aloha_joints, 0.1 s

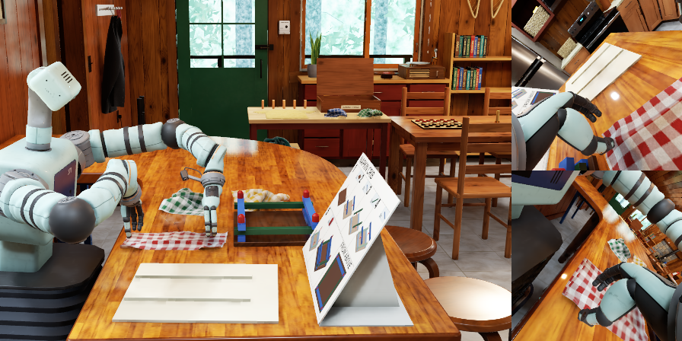R joints 78 71 -56 143 112 -65 25, 324 -81 1055, -1 1 -100, 13 99 1, 44, tips 13 11 104, 18 68 105, 4 68 105. L joints 101 36 -79 83 126 -60 -2, 526 -67 1054, -1 0 -100, -15 99 0, 39, tips 13 -13 104, 18 -65 105, 3 -65 105. Torso joints 263. Base. Camera 695 -1695 1626, -3 97 -24, 100 3 0
[1.763, 0.635, -1.382, 1.452, 2.205, -1.045, -0.038, 0.49, 0.013, -0.013, 0.104, 0.018, -0.065, 0.105, 0.003, -0.065, 0.105, 1.358, 1.247, -0.971, 2.493, 1.959, -1.143, 0.443, 0.55, 0.013, 0.011, 0.104, 0.018, 0.068, 0.105, 0.004, 0.068, 0.105, 0.263, 0.000, 0.000, 0.000]

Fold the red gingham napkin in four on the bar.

[1.793, 0.711, -1.428, 1.570, 2.127, -0.974, 0.123, 0.50, 0.013, -0.013, 0.104, 0.018, -0.065, 0.105, 0.003, -0.066, 0.105, 1.389, 1.246, -0.989, 2.488, 1.900, -1.146, 0.577, 0.57, 0.013, 0.010, 0.104, 0.018, 0.069, 0.105, 0.004, 0.069, 0.105, 0.263, 0.000, 0.000, 0.000]
